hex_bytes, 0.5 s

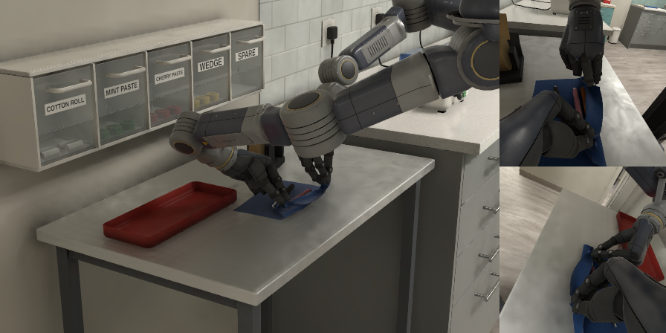R 156 536 1551, 18 98 -10, -73 6 -68, 0, tips 15 39 126, 23 46 124, 8 50 127, -10 44 56, -22 42 51. L 62 553 1473, 60 74 -31, -41 -4 -91, 0, tips 14 -38 126, 23 -48 125, 8 -49 126, -10 -43 56, -22 -42 51. Base. Camera 1443, 0 31 95, 100 1 0

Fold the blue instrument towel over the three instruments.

6A17EA7DC8B8AFE607FF3800800800800800800800800800800800800800800800800800800800800800FFF800800800800800800800800800800800800800800800800800800
